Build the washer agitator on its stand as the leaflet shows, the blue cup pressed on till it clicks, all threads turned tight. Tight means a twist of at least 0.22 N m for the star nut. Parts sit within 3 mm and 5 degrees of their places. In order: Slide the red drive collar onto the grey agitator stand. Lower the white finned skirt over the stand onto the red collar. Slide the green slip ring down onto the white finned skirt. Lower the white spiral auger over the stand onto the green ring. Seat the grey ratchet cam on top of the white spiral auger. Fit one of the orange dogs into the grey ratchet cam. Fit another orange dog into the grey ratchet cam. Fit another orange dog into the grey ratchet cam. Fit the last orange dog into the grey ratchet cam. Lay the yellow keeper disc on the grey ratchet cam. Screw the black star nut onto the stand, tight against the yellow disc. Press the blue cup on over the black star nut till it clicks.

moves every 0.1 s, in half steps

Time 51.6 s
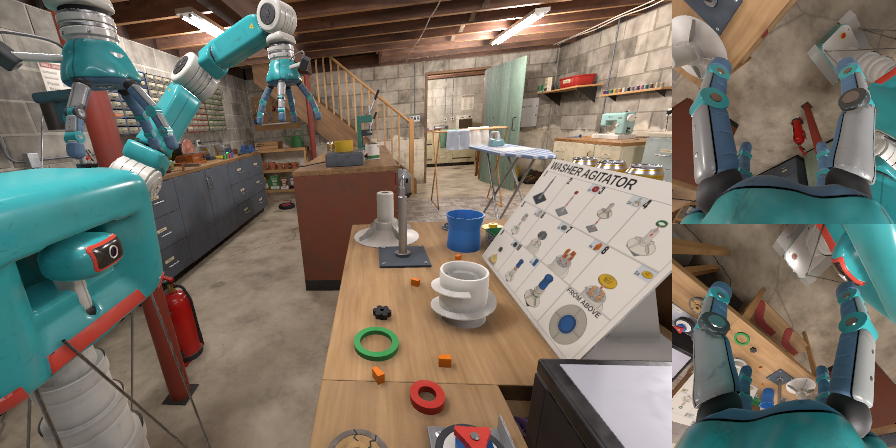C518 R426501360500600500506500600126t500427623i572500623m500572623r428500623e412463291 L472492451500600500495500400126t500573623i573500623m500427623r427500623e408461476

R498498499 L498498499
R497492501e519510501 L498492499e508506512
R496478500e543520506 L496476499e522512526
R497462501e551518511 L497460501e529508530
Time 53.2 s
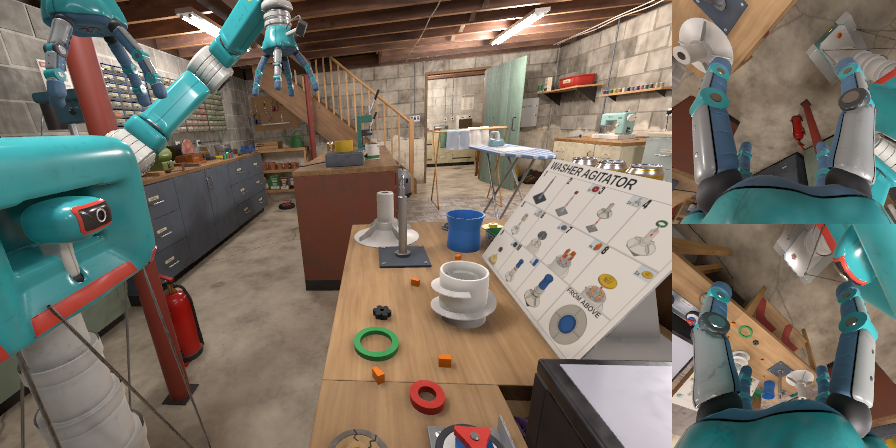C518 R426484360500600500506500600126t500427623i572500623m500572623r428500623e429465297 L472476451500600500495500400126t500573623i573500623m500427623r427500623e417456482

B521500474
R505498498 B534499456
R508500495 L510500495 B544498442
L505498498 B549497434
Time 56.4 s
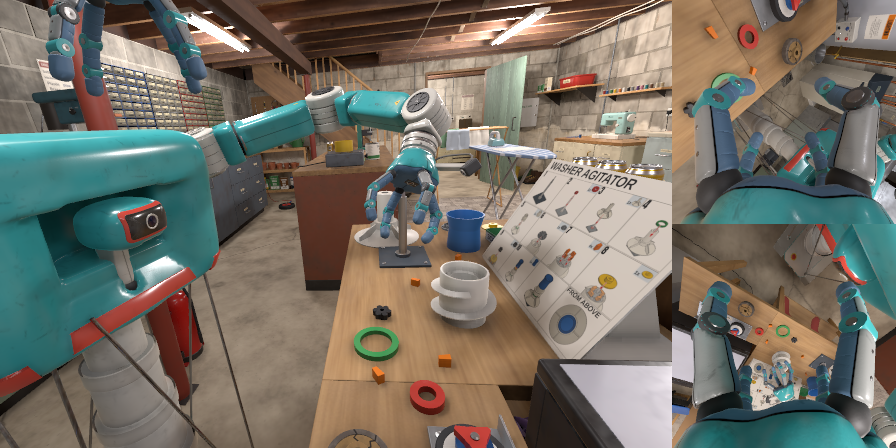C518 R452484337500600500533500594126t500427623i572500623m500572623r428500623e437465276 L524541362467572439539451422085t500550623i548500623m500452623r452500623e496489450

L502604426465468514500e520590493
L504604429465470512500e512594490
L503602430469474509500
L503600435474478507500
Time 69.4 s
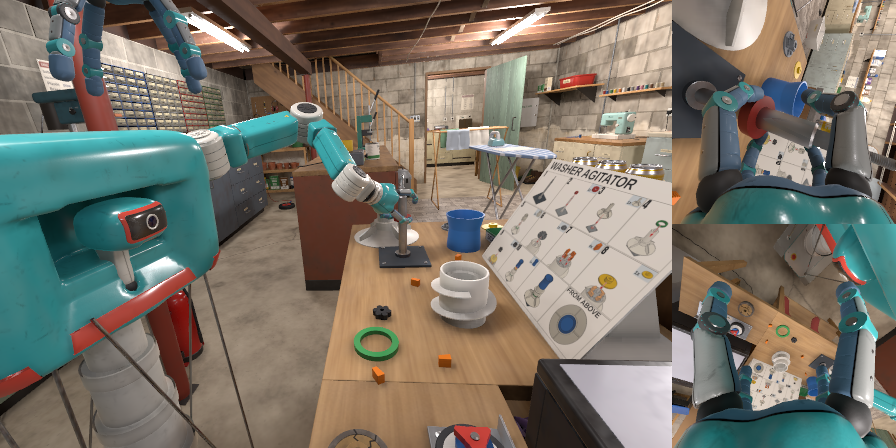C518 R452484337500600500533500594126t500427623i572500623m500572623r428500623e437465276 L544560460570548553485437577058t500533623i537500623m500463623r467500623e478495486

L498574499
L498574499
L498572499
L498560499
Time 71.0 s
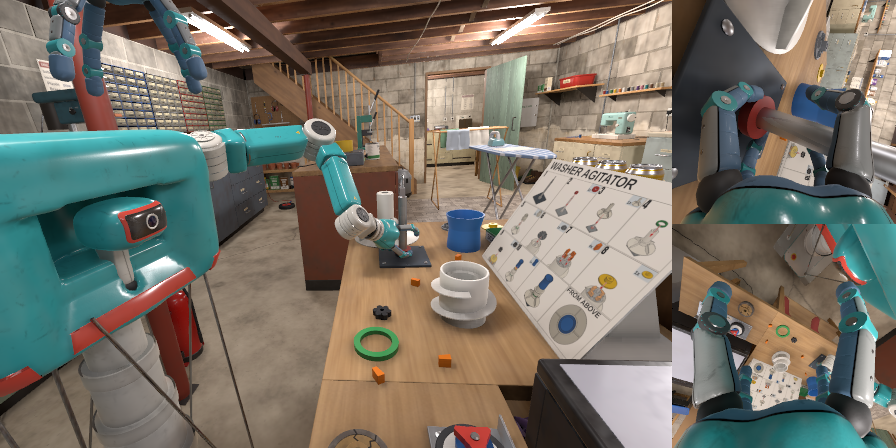C518 R452484337500600500533500594126t500427623i572500623m500572623r428500623e437465276 L544582460570548553485437576063t500539623i537500623m500463623r460500623e486508480

Li470500488m500530488
Lt500504500i473500489m500527489r496500500
L498496499i474500490m500526490
L499494502t500504500i476500490m500525490
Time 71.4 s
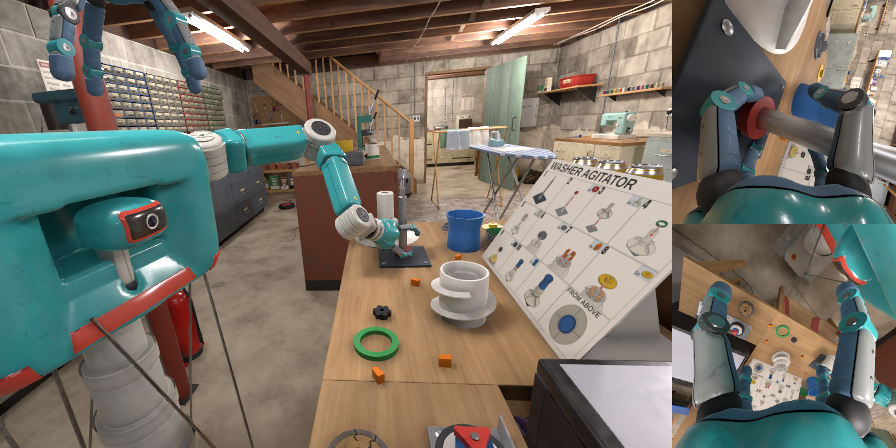C518 R452484337500600500533500594126t500427623i572500623m500572623r428500623e437465276 L545582460570548553485437576067t500542623i538500623m500462623r457500623e486508480

L499490502t500505500i480500493m500521493r495500500
L499490502t500503500m500520493r497500500
L499490502t500507500i486500496m500515496r493500500
L501492503t500505500i488500497m500512496
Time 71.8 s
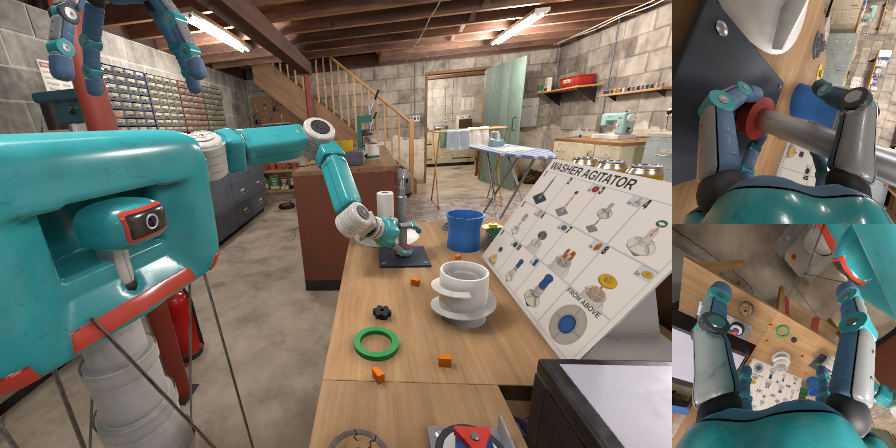C518 R452484337500600500533500594126t500427623i572500623m500572623r428500623e437465276 L545581460570548553485437577073t500548623i538500622m500462622r452500623e485507480

Li491500498m500511497
L500496500i492500499m500508498
Li495500499m500506499
Li497500500m500504500
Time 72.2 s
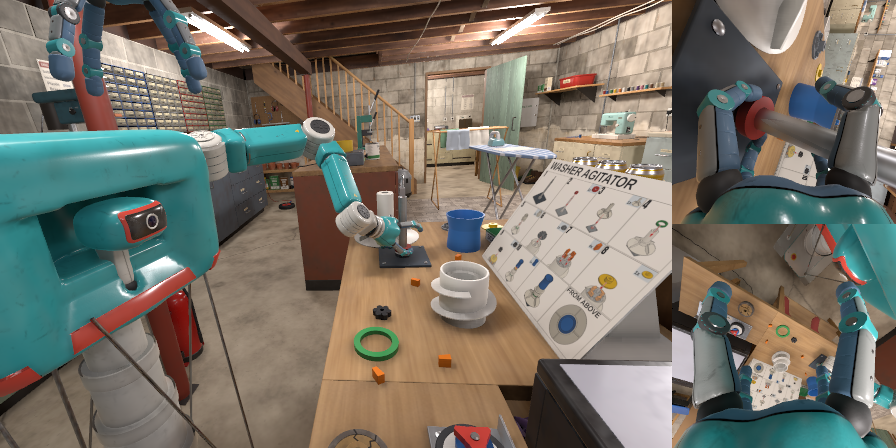C518 R452484337500600500533500594126t500427623i572500623m500572623r428500623e437465276 L545581460570548553485437577076t500550623i539500622m500461622r450500623e485507481

Li499500500m500502500
Li500500501m500500501
Li502500501m500498501
Li504500501m500496501
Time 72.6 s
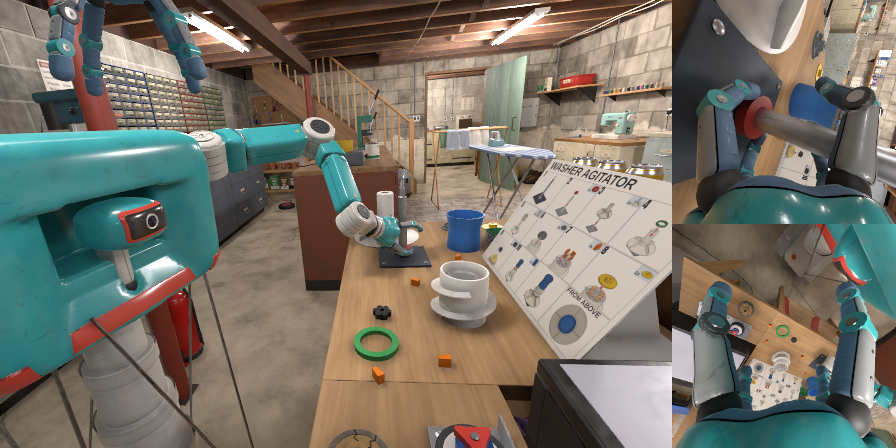C518 R452484337500600500533500594126t500427623i572500623m500572623r428500623e437465276 L545581460570548553485437577078t500550623i542500623m500459623r450500623e485507481

Li505500501m500495501
Li507500500m500493500
Li506500500m500493500
Li505500499
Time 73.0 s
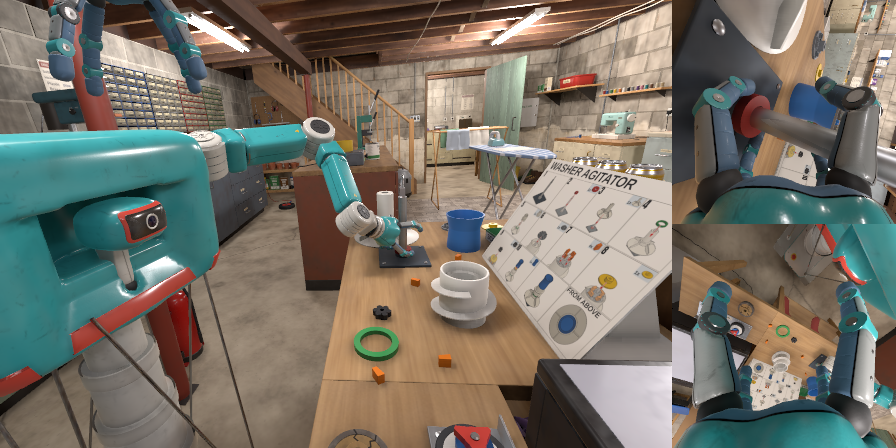C518 R452484337500600500533500594126t500427623i572500623m500572623r428500623e437465276 L545581460570548553485437577085t500550623i548500624m500452623r450500623e485507480

L488492493
L471486480
L464480476i501500500m500499500
L468478477
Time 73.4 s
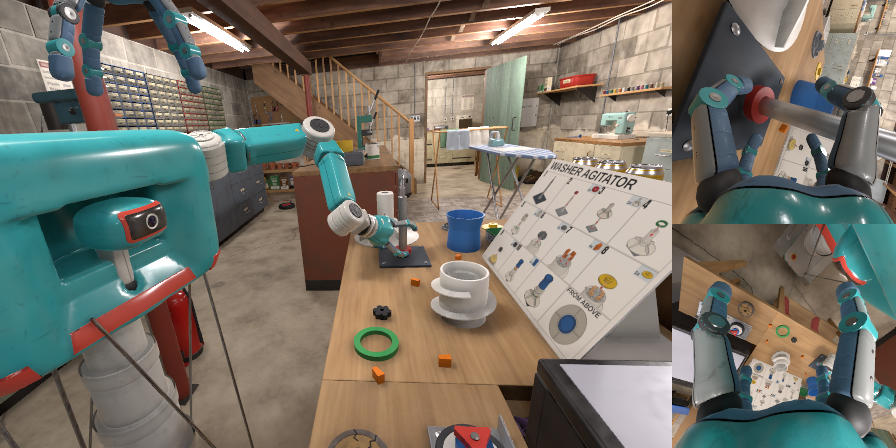C518 R452484337500600500533500594126t500427623i572500623m500572623r428500623e437465276 L539578456570548553485437577087t500550623i550500623m500450623r450500623e485506480

L471470480499500502500
L470458482497500503500t500499500i499500500m500501500r501500500
L470450484497500503500t500495500i495500500m500505500r505500500
L471446487496500505500
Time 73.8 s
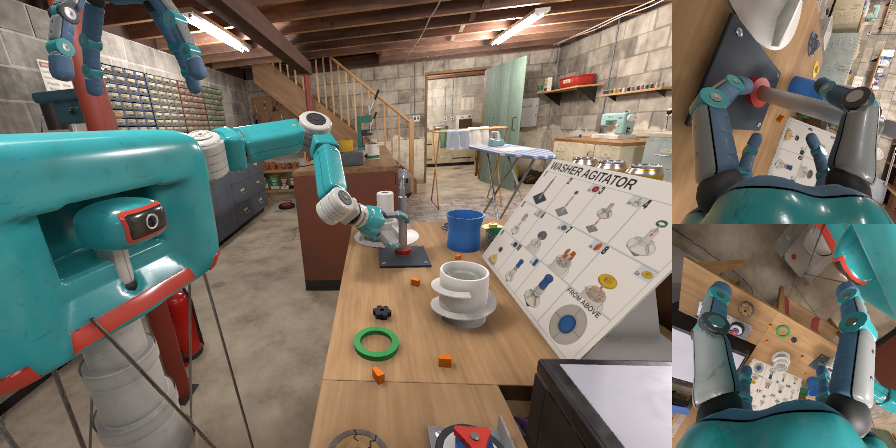C518 R452484337500600500533500594126t500427623i572500623m500572623r428500623e437465276 L533570452569551552487439578083t500548623i548500623m500452623r452500623e483502482

L476442491495500509500t500496500i495500500r505500500
L479442494495500509500t500494500i490500499m500509499r510500499
L480440497493500508500t500483498i474500495m500525495r526500495
L480434501492500510500t500500501i501500500m500499500r499500500
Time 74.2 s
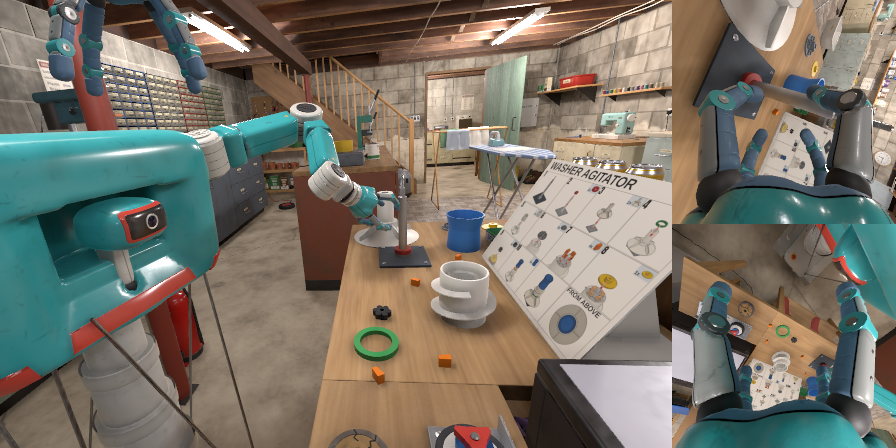C518 R452484337500600500533500594126t500427623i572500623m500572623r428500623e437465276 L529557451566558549491442581056t500536622i533500621m500467622r468500621e478495486

L483430504491500512500t500505500i507500501m500493501
L485432507491500512500
L488430510491500512500
L490424515491500514500t500501500
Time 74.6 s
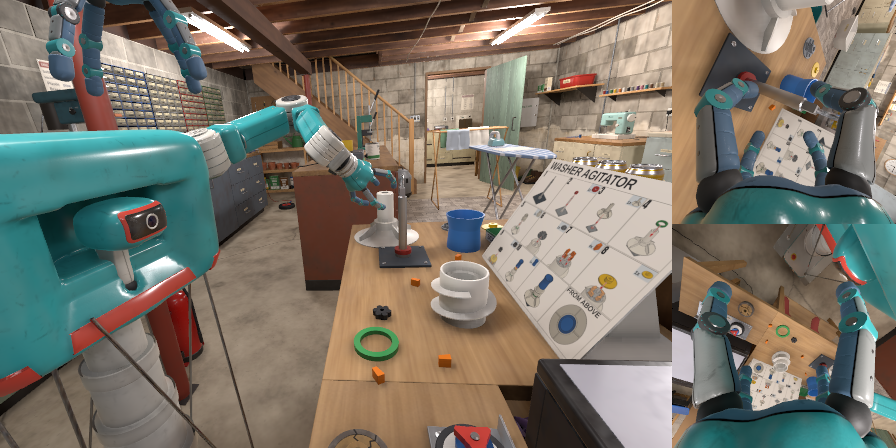C518 R452484337500600500533500594126t500427623i572500623m500572623r428500623e437465276 L526543452560567545496447585076t500545623i544500623m500456623r456500623e469488492

L492420521490500515500
L493422523490498515500
L495422524488498515500
L498420527487500517500
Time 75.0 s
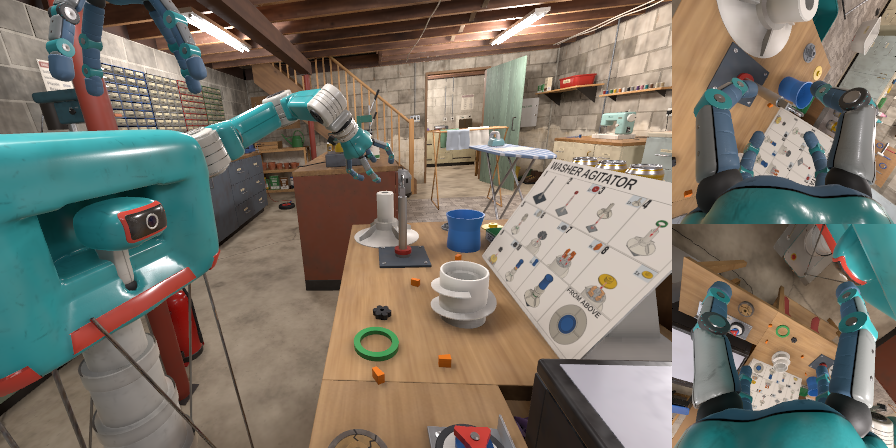C518 R452484337500600500533500594126t500427623i572500623m500572623r428500623e437465276 L525526457551577538501455589076t500545623i544500623m500455623r455500623e460484497

L501418532487500517500
L503418537487500517500
L504416540487500518500
L507416543486500520500
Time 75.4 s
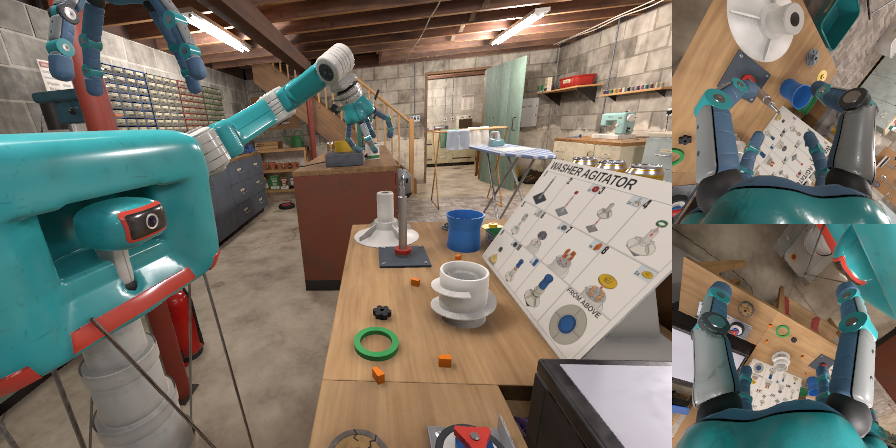C518 R452484337500600500533500594126t500427623i572500623m500572623r428500623e437465276 L525509465540587530507465593076t500545623i544500623m500455623r455500623e455482499

L508420546487500518500
L510426547487500517500
L510432547487500517500e515480484
L512438547490500515500
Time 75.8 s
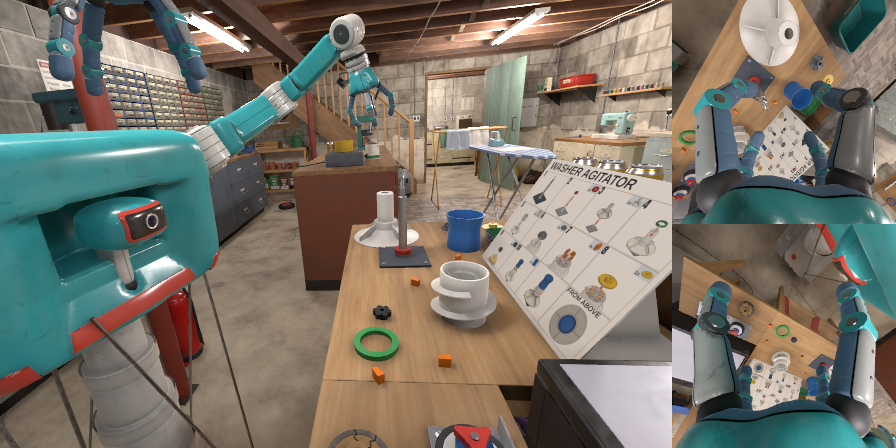C518 R452484337500600500533500594126t500427623i572500623m500572623r428500623e437465276 L527494475528594520511476596076t500545623i544500623m500455623r455500623e458479497

L514442548491500514500
L516450549491500514500
L516456549491498514500e518470470
L514464548493498512500e515460467
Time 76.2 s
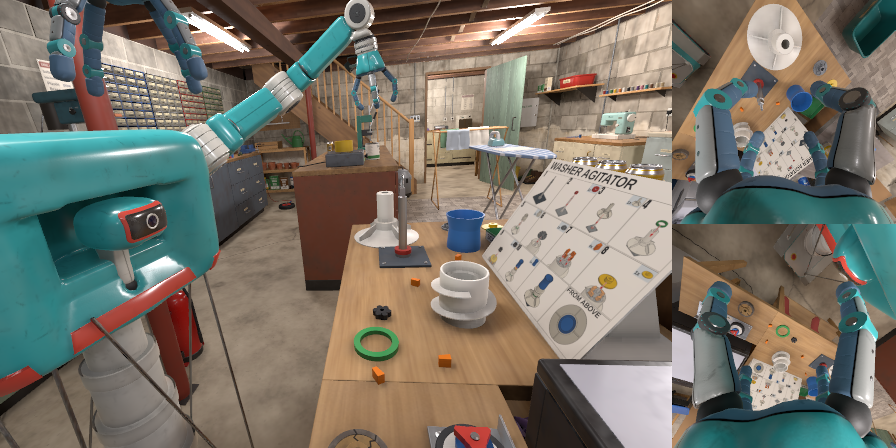C518 R452484337500600500533500594126t500427623i572500623m500572623r428500623e437465276 L531484485518598513513484598076t500545623i544500623m500455623r455500623e463474491

L513472545495500509500e514464469
L515484546495500507500e518478470
L515494544493500506500e521486474
L512504541493500506500
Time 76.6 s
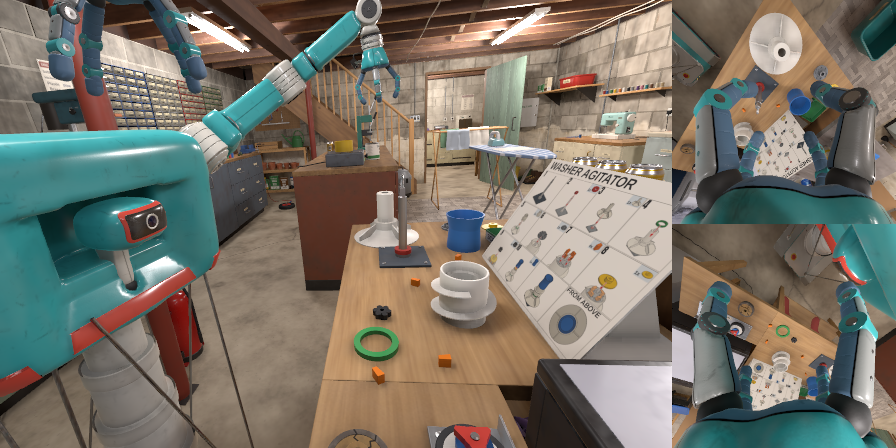C518 R452484337500600500533500594126t500427623i572500623m500572623r428500623e437465276 L534482494512599508515490598076t500545623i544500623m500455623r455500623e466468484

L512516537495498507500
L511526532495498507500
L511534528495500507500
L510540525495500507500
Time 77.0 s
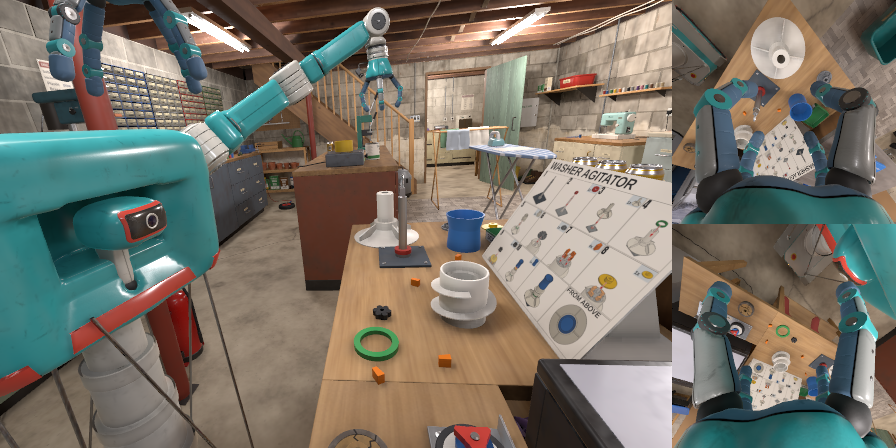C518 R452484337500600500533500594126t500427623i572500623m500572623r428500623e437465276 L536489501506600505514494599076t500545623i544500623m500455623r455500623e471469480

L507548522495500507500
L506554517495500509500
L503560514495500507500
L503566510496500505500
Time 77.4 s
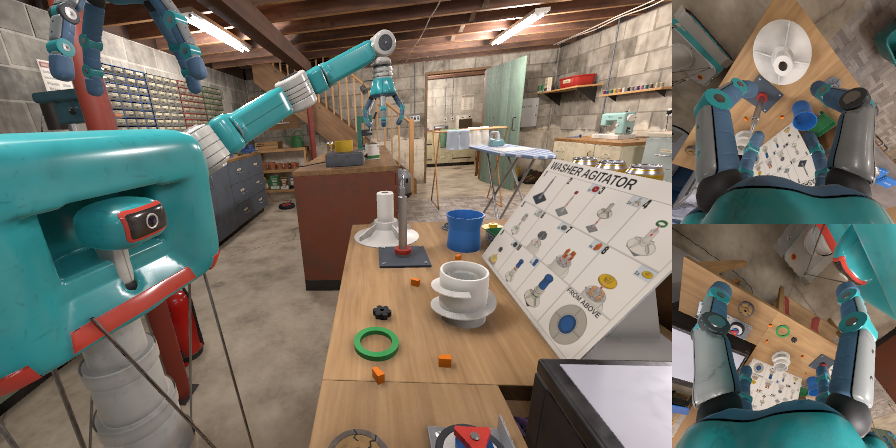C518 R452484337500600500533500594126t500427623i572500623m500572623r428500623e437465276 L538501504501600501515499599076t500545623i544500623m500455623r455500623e474475481

L501568509497500503500
L500566504
L499564502
L497564501
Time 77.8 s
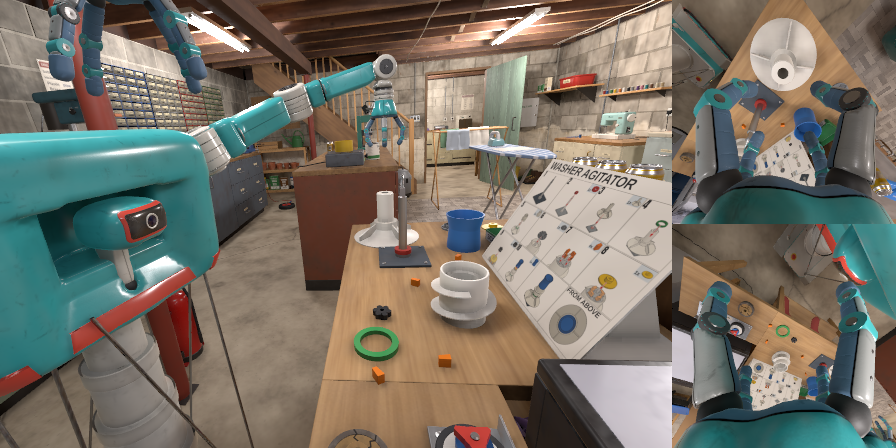C518 R452484337500600500533500594126t500427623i572500623m500572623r428500623e437465276 L538516505500600500515500599076t500545623i544500623m500455623r455500623e471481488

L497566501e481514521
L498566499
L498564499
L497564501
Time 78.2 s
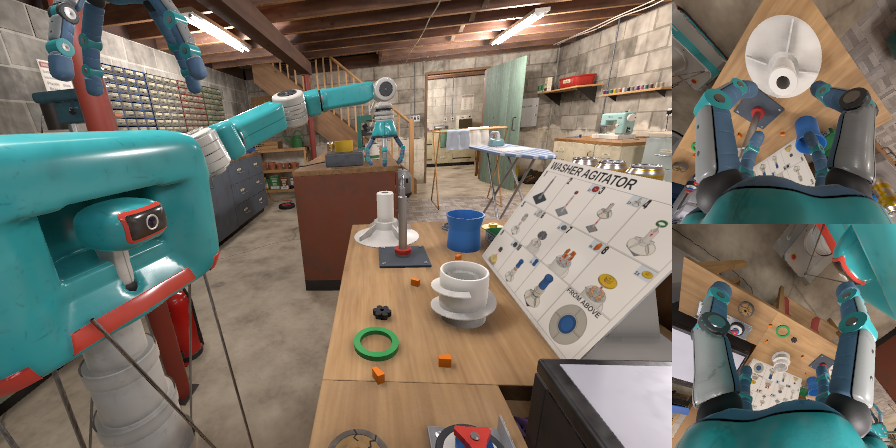C518 R452484337500600500533500594126t500427623i572500623m500572623r428500623e437465276 L538531505500600500515500599076t500545623i544500623m500455623r455500623e467484493

L499566502
L500566500
L497556501
L497544501
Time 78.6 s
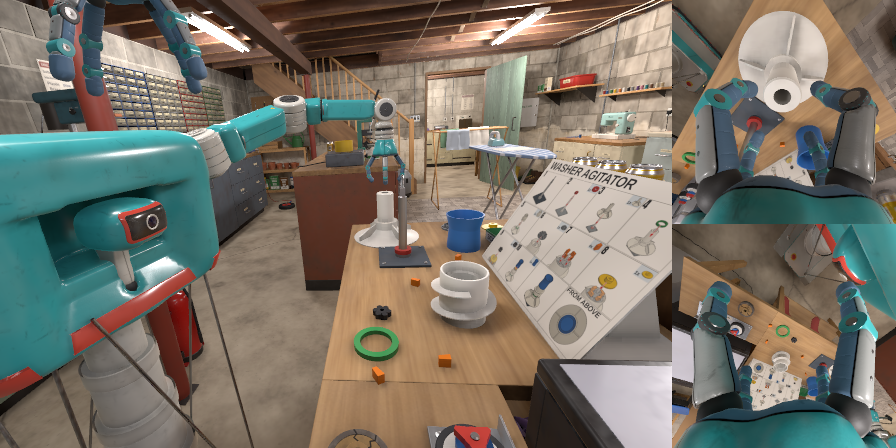C518 R452484337500600500533500594126t500427623i572500623m500572623r428500623e437465276 L538545505500600500515500599076t500545623i544500623m500455623r455500623e467488494

L498526499
L498510499
hold
hold
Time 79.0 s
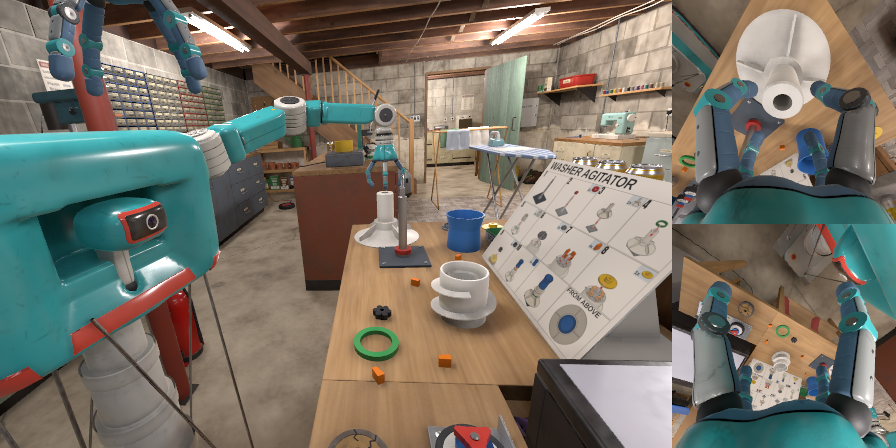C518 R452484337500600500533500594126t500427623i572500623m500572623r428500623e437465276 L538548505500600500515500599076t500545623i544500623m500455623r455500623e467489495

hold
L497512501
L495528502
L495536502
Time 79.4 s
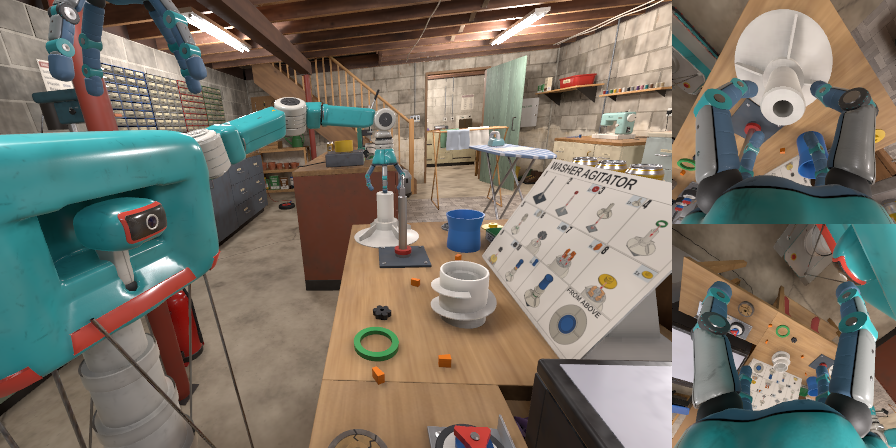C518 R452484337500600500533500594126t500427623i572500623m500572623r428500623e437465276 L537552505500600500515500599076t500545623i544500623m500455623r455500623e466489495

L497532501t500496500i496500500m500504500r504500500
L498524499t500488500i488500500m500512500r512500500
L498516499t500488500i488500500
Lt500488500i488500500m500512500r512500500
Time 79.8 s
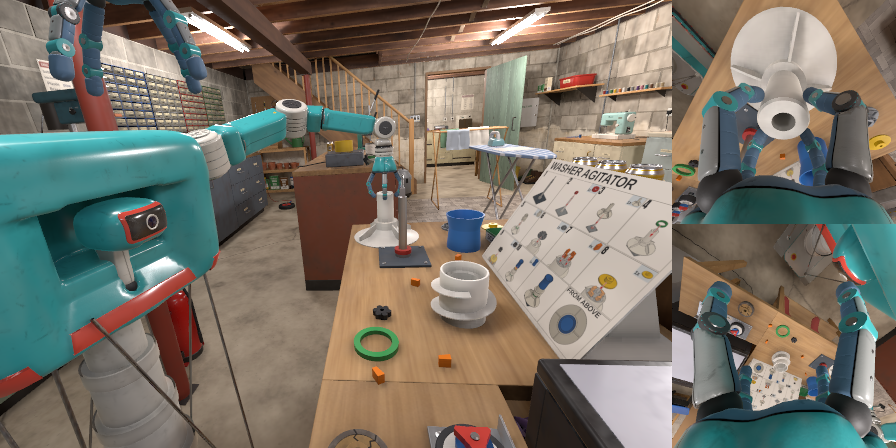C518 R452484337500600500533500594126t500427623i572500623m500572623r428500623e437465276 L537557505500600501515500599056t500534623i535500623m500465624r465500623e467491495

Lt500495499i492500499m500508498r508500499
L500498500t500481493i473500489m500528489r527500490
Lt500468482i456500472m500545471r544500472
Lt500461474i450500458m500551458r550500459
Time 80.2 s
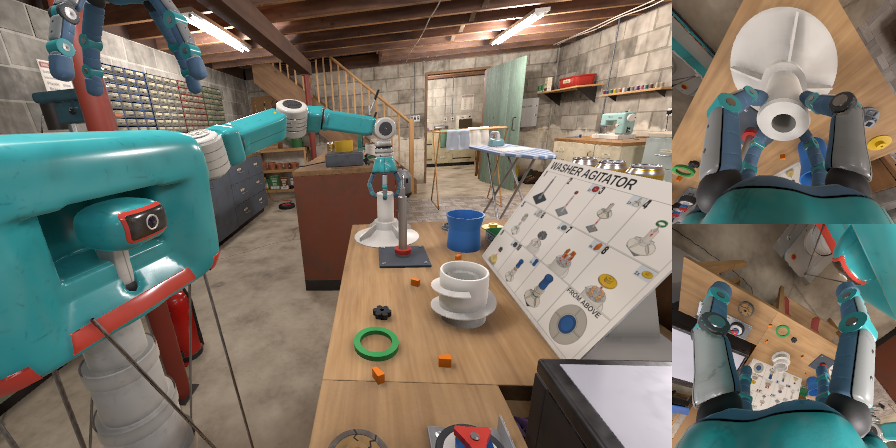C518 R452484337500600500533500594126t500427623i572500623m500572623r428500623e437465276 L537557505500600500515500599049t500530622i531500622m500469623r469500622e467491495

Lt500462475i451500460m500550459r549500460
Lm500549460r549500461
hold
hold
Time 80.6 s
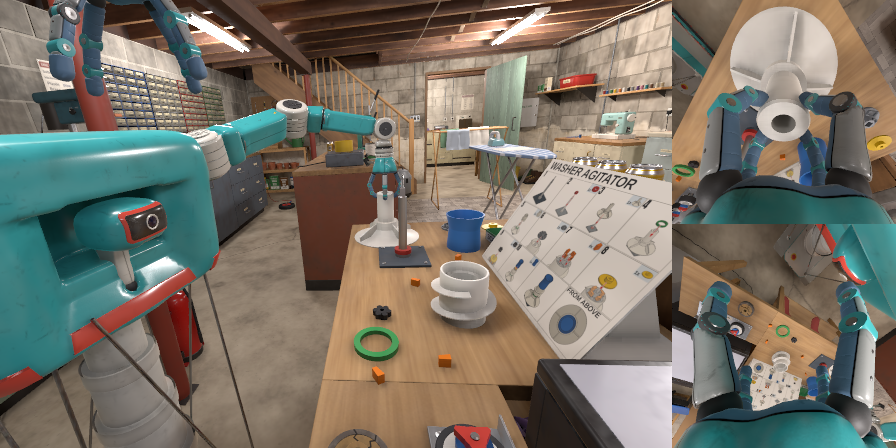C518 R452484337500600500533500594126t500427623i572500623m500572623r428500623e437465276 L537557505500600500515500599048t500530622i530500622m500469622r469500622e467491495

L497470501500498500500
L496442500500494500500
L493416497500476500500
L487398495500454500500e487470499
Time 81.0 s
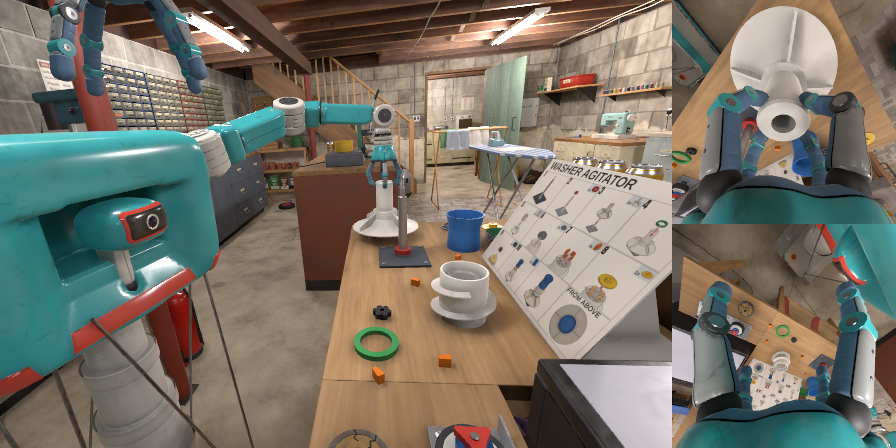C518 R452484337500600500533500594126t500427623i572500623m500572623r428500623e437465276 L537545505500600500502500600048t500530622i530500622m500469622r469500622e465489496

L484396496500442500500
L484402496501436498500
L484410496502436501500
L485412494500436500500
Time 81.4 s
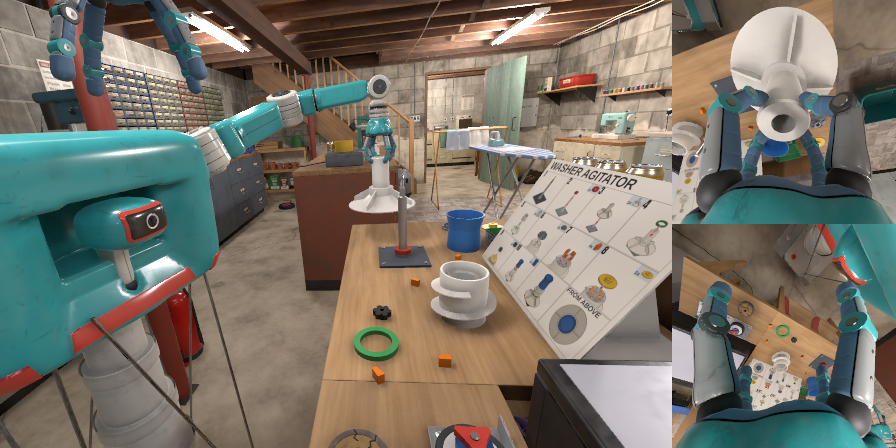C518 R452484338500600500533500594126t500427623i572500623m500572623r428500623e437465276 L534526504500600500456499590048t500530622i530500622m500469622r469500622e463484496

L486412492500434500500
L483410494500434500500
L481406493500436500500
L479404492500438500500
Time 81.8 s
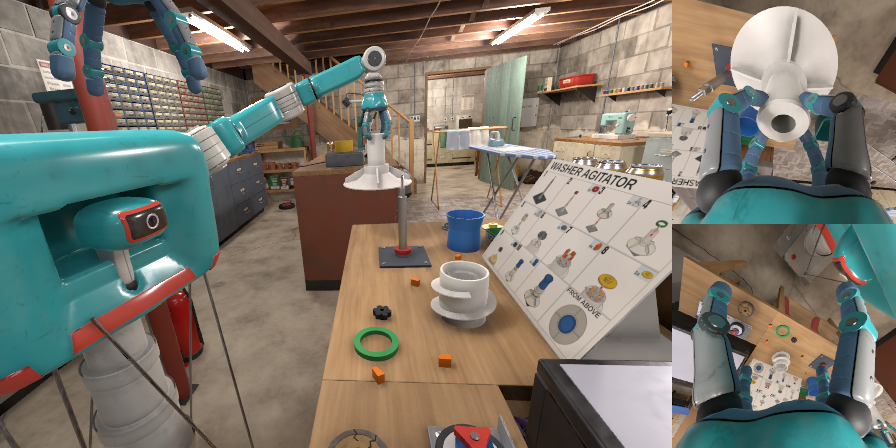C518 R452484337500600500533500594126t500427623i572500623m500572623r428500623e437465276 L530507503500600500419500559048t500530622i530500622m500469622r469500622e463480494

L479414492500452500500e505470481
L481428493502468501500e502460479
L482442495502480501500e494458481
L482454495e490466486
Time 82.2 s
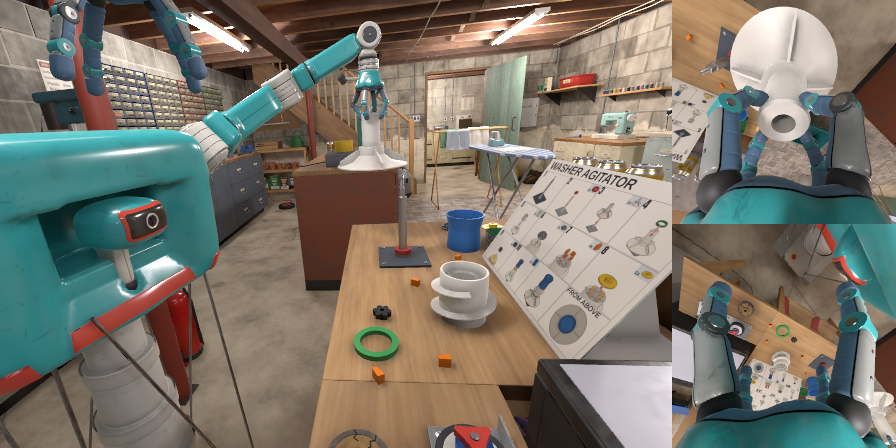C518 R452484337500600500533500594126t500427623i572500623m500572623r428500623e437465276 L527493502499600500408499540048t500530622i530500622m500469622r469500622e463472489

L486472497e489480494
Le494492498
L498494499
hold
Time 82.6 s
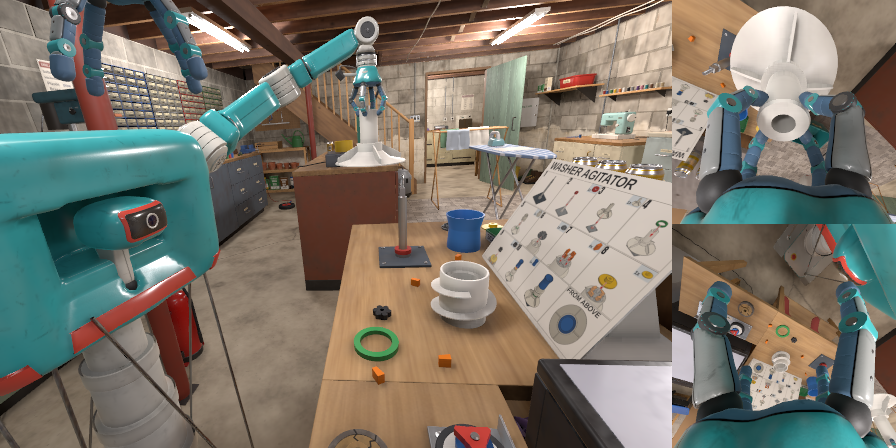C518 R452484337500600500533500594126t500427623i572500623m500572623r428500623e437465276 L526492501499600500408499540048t500530622i530500622m500469622r469500622e462469489

hold
hold
hold
hold
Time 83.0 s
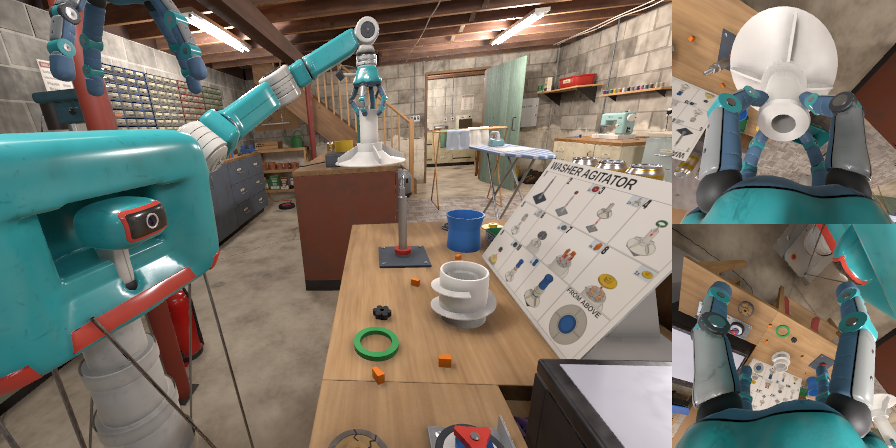C518 R452484337500600500533500594126t500427623i572500623m500572623r428500623e437465276 L526492501499600500408499540048t500530622i530500622m500469622r469500622e462469489

L496494499
hold
hold
L500494496
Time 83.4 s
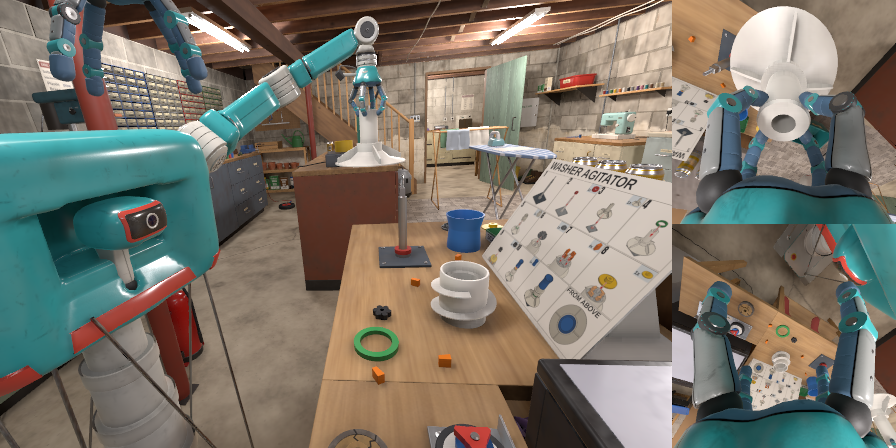C518 R452484337500600500533500594126t500427623i572500623m500572623r428500623e437465276 L526492501499600500408499540048t500530622i530500622m500469622r469500622e462470489

L506496479
L515496456
L523496434498500499500
L528496421
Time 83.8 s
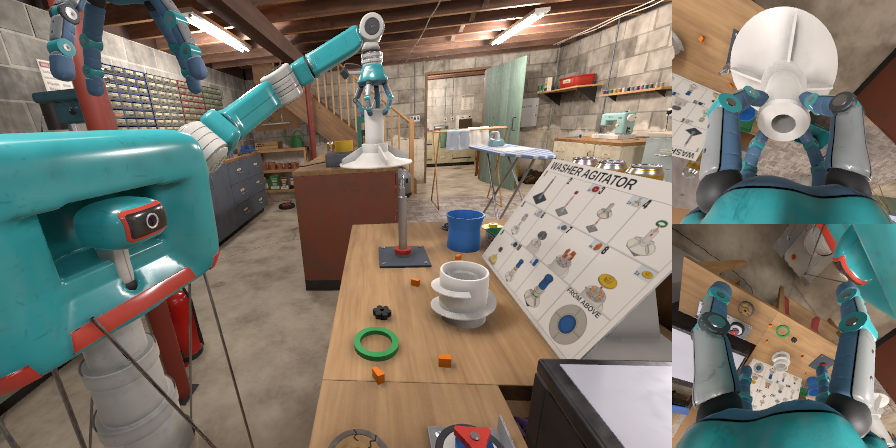C518 R452484337500600500533500594126t500427623i572500623m500572623r428500623e437465276 L530492490499600500408499540048t500530622i530500622m500469622r469500622e464469487

L532496411
L532496410e528482461
L532496410498500499500e527482457
L532494411e530486456
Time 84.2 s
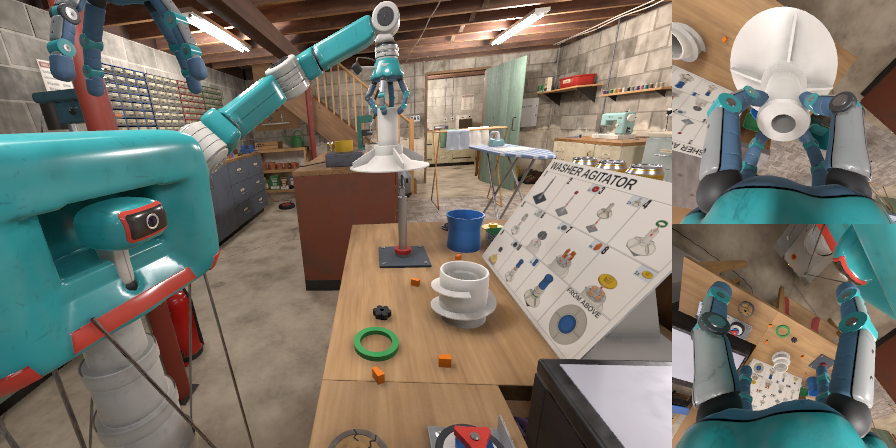C518 R452484337500600500533500594126t500427623i572500623m500572623r428500623e437465276 L537492471500600499408500540048t500530622i530500622m500469622r469500622e470466479

L527496423e529490458
L523498438e522496464
L513506460e514500480
L506516479e505504498
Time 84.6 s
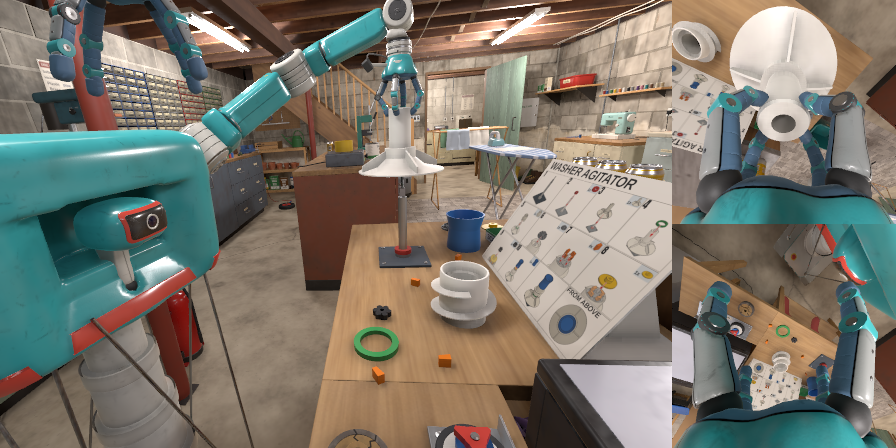C518 R452484337500600500533500594126t500427623i572500623m500572623r428500623e437465276 L542494459500600499408500540048t500530622i530500622m500469622r469500622e475464472

L500522494e499506508
L499524497
L496532499
L496540500
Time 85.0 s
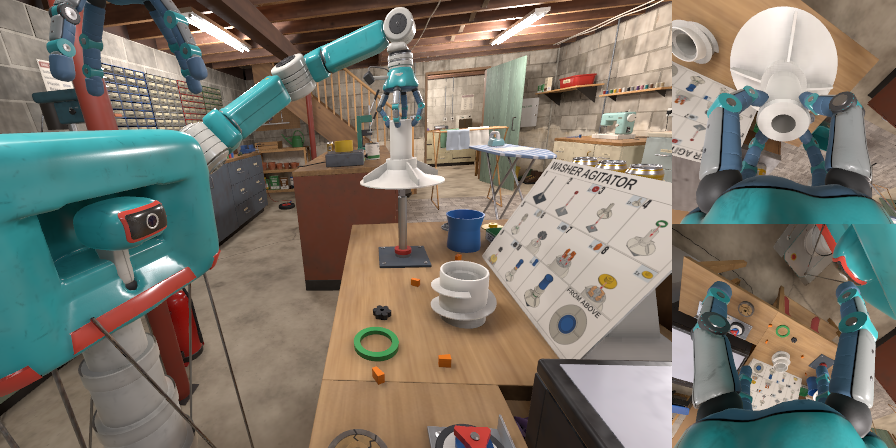C518 R452484337500600500533500594126t500427623i572500623m500572623r428500623e437465276 L542502458500600499408500540048t500530622i530500622m500469622r469500622e474466474

L497540503
L497534501
L498532499
L497534501
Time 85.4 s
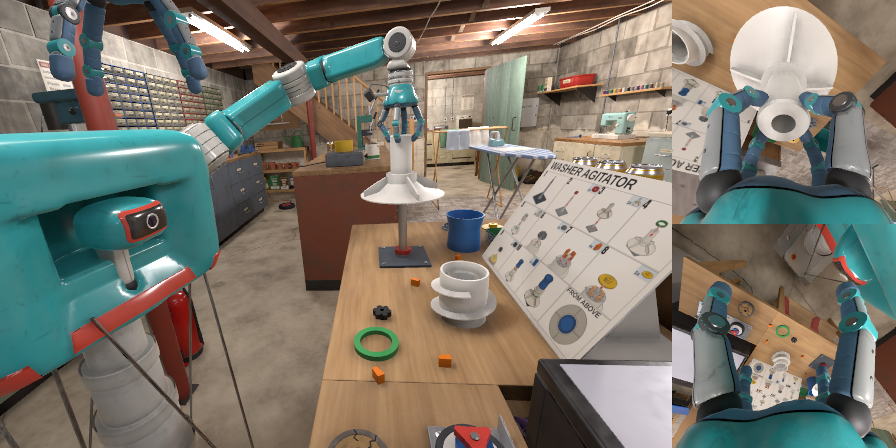C518 R452484337500600500533500594126t500427623i572500623m500572623r428500623e437465276 L542511458500600499408500540048t500530622i530500622m500469622r469500622e474470478

L497538501
L496542500e496508509
L496554500
L496564500
